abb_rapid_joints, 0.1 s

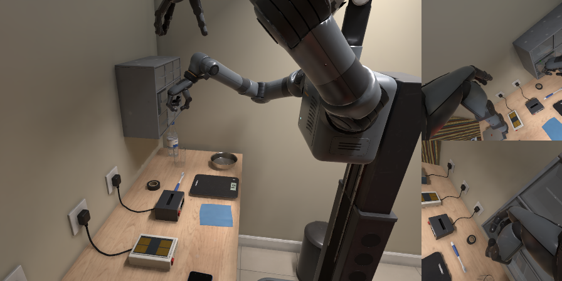R joints 39 55 -22 114 62 -80 19, 605 -196 1174, 0 1 -100, 88 47 0, 4, tips 17 32 107, 25 61 109, 6 44 75, -13 40 67. L joints 122 62 -70 81 -86 97 -132, 514 62 1487, 0 0 -100, -100 0 0, 96, tips 17 13 122, 29 -106 123, 6 -107 125, -18 -107 121. Torso joints 773. Camera 336 803 1491, 12 -91 -40, -99 -14 2
T_ROB_R: MoveAbsJ [39.3,55.5,-22.3,113.7,61.8,-80.4,19.4], vmax, fine, tool0;
T_ROB_R: g_MoveTo 4.0;
T_ROB_R: Set_thumb [16.9,31.7,107.3];
T_ROB_R: Set_index [25.2,60.7,109.2];
T_ROB_R: Set_middle [5.6,43.7,74.9];
T_ROB_R: Set_ring [-13.1,40.4,66.6];
T_ROB_L: MoveAbsJ [122.2,61.8,-69.8,81.2,-85.6,97.0,-132.3], vmax, fine, tool0;
T_ROB_L: g_MoveTo 96.0;
T_ROB_L: Set_thumb [16.9,12.6,122.0];
T_ROB_L: Set_index [29.1,-106.0,123.5];
T_ROB_L: Set_middle [5.6,-106.9,124.6];
T_ROB_L: Set_ring [-18.0,-107.0,121.0];
Set_torso [773.4];

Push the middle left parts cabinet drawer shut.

T_ROB_R: MoveAbsJ [39.7,54.9,-22.7,112.7,60.9,-79.6,19.4], vmax, fine, tool0;
T_ROB_R: g_MoveTo 4.2;
T_ROB_R: Set_thumb [16.8,31.5,107.4];
T_ROB_R: Set_index [25.0,60.8,109.2];
T_ROB_R: Set_middle [5.6,43.9,74.6];
T_ROB_R: Set_ring [-13.2,40.6,67.2];
